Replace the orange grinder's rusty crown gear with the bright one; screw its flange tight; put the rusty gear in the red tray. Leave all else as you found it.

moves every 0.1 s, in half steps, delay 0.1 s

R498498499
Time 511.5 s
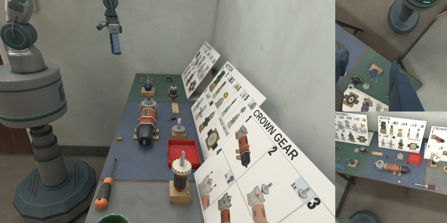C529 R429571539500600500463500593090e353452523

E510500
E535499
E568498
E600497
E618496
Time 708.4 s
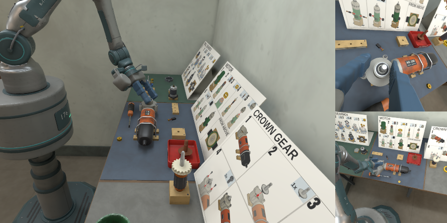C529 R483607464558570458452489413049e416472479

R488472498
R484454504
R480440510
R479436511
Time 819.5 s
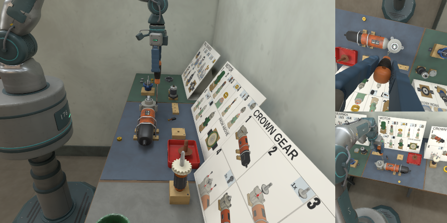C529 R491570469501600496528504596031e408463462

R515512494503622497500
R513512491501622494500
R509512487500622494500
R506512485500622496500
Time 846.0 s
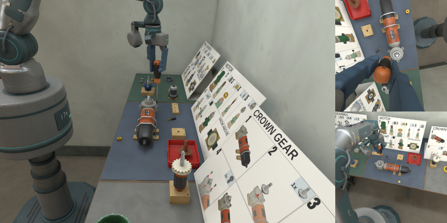C529 R487570466503600500408503539031e402459459

R503498485500390502500
R502498492500428500500
hold
R498496499
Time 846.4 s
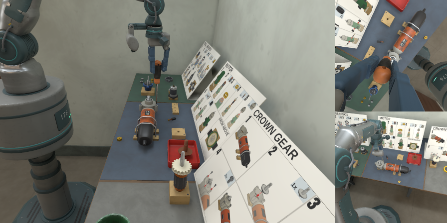C529 R488570463502600501405502468031e404460458

R498496499501500498500
hold
R498496499500498500500
hold
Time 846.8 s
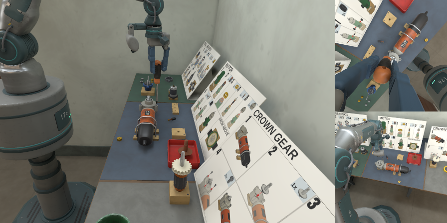C529 R488570463503600501406503466031e403460457

hold
R496502499500498500500
R494508498500494500500
R496510499
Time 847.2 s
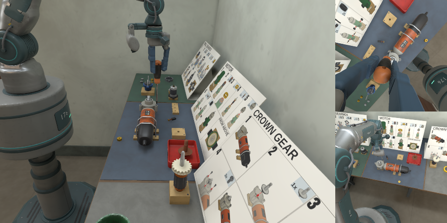C529 R488571463502600501407502464031e404460458

R497510501501506498500
R495508507501542498500
R494510510503582499500
R496510515502604499500
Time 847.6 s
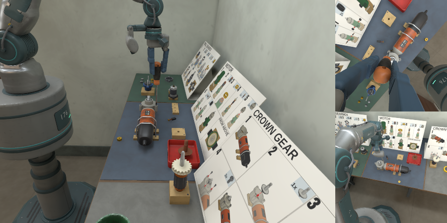C529 R488572463503600501404503473031e404460458

R496510516502600498500
R499510510502564498500
R499510504504526499500
R498510501504506499500
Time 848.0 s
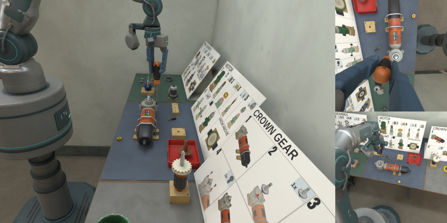C529 R487572465503600499407503536031e404460459

hold
hold
hold
R501510508502544499500
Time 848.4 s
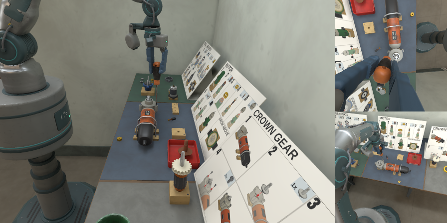C529 R487572465503600500407503537031e403460459

R503510514501590497500
R506510515501612497500
R509510514500612497500
R511510509501612496500
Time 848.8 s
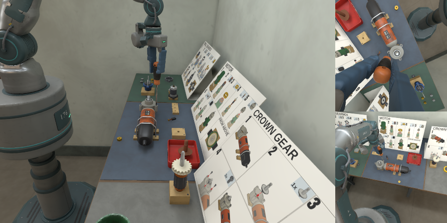C529 R488572468502600497444504583031e405461461

R510510507500606496500
R508510502501572496500
R502508500
hold
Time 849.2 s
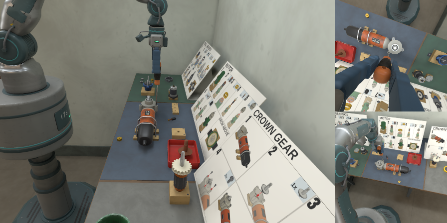C529 R490572469501600496499504600031e407462462

R498508500502504496500
hold
R500508500502510498500
R504508500500536496500
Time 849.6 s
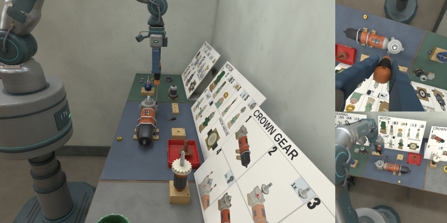C529 R490572469501600496500504600031e407462461

R508508500500568496500
R510508499500584496500
R510508498501582496500
R506508498500556496500
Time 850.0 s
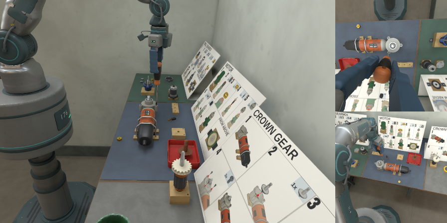C529 R492572469499600496542504591031e409464462

hold
R499508498501510497500
hold
R499508498501504497500
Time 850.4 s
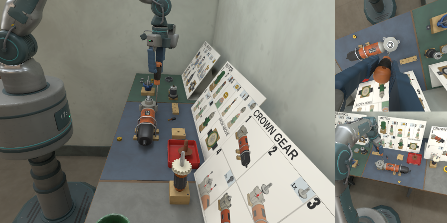C529 R492572469499600496555504583031e409464462

R497508499501494497500
R494504499501484497500
R494496499501484497500
R497488499
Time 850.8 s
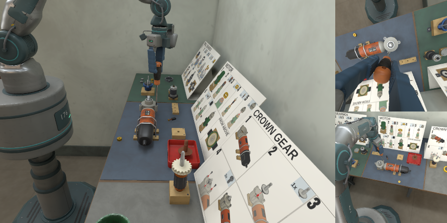C529 R492572469500600496549504587031e409463462

R499486498
R497490499
hold
hold
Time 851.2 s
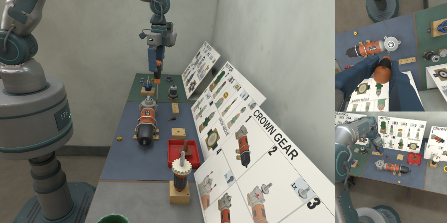C529 R492570469501600496548503588031e407462461

hold
R500486496
R500474487
R494466464503504501500
R487466443506510503500
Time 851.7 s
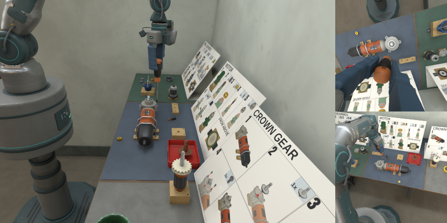C529 R492566466500600497549503587031e406461460

R480476419513518507500
R476488405516524507500
R475496397517526508500
R475496398519526509500
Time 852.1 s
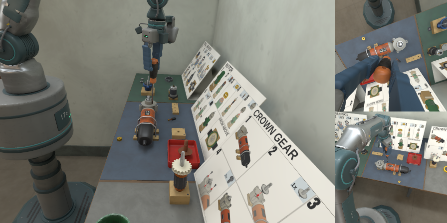C529 R488564448496600508561496579031e404460450

R473500400517528509500
R471502398518528509500
R469502400517528509500
R468502400519526510500
